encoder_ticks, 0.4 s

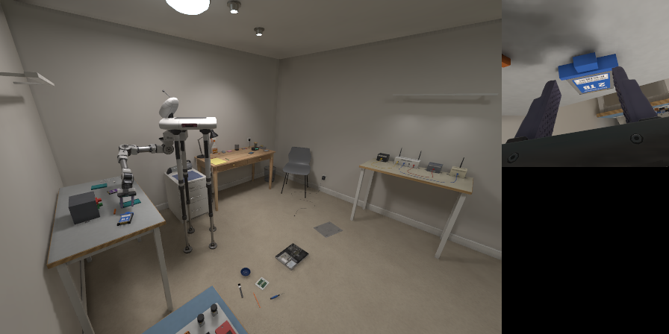R joints -26 98 -112 92 -104 28 -150, 409 655 53, -12 67 -73, -98 -18 0, 55. Torso joints 678. Base. Camera -227 1995 784, -18 -92 -33, -98 19 2
1752,3162,779,3096,865,2370,339,55,678,0,0,2048

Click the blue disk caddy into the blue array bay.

1724,3139,771,3056,862,2365,332,55,678,0,0,2048
